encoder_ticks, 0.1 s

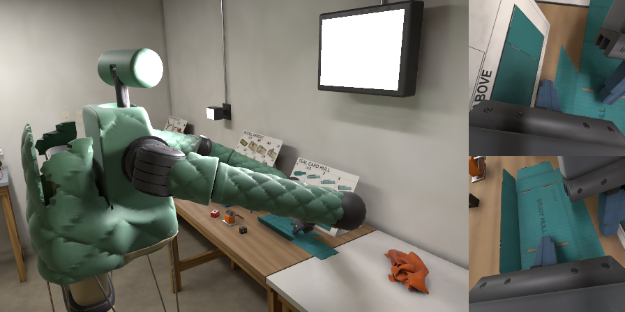R joints 74 30 -105 86 -67 33 -56, 793 35 17, 0 68 -73, 100 2 1, 0. L joints 73 30 -99 77 -85 42 -51, 900 43 19, 15 -50 -85, -99 -1 -17, 0. Torso joints 845. Base. Camera -207 -1162 832, 48 83 -27, 86 -51 -4
2885,2394,851,3032,1290,2421,1410,0,2874,2391,925,2927,1083,2520,1463,0,845,0,0,2048

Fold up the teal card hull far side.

2884,2391,846,3029,1287,2422,1413,0,2873,2395,921,2939,1074,2515,1474,0,844,0,0,2048
